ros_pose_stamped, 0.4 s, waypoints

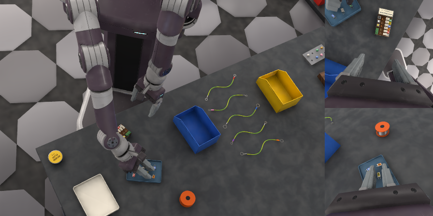R 536 204 25, 13 69 -71, 98 -18 1, 21. L 309 133 92, 21 -13 -97, -54 -84 0, 80. Camera 1086 168 1526, -48 2 -88, -18 98 12
right_pose: {position: {x: 0.5359, y: 0.2038, z: 0.0250}, orientation: {x: -0.708, y: -0.594, z: -0.295, w: 0.243}}
right_gripper: {position: 0.0211}
left_pose: {position: {x: 0.3087, y: 0.1328, z: 0.0916}, orientation: {x: 0.953, y: -0.277, z: 0.121, w: 0.035}}
left_gripper: {position: 0.0802}

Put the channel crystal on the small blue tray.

right_pose: {position: {x: 0.5354, y: 0.1994, z: 0.0315}, orientation: {x: -0.708, y: -0.594, z: -0.296, w: 0.243}}
left_pose: {position: {x: 0.3086, y: 0.1329, z: 0.0915}, orientation: {x: 0.953, y: -0.277, z: 0.122, w: 0.035}}
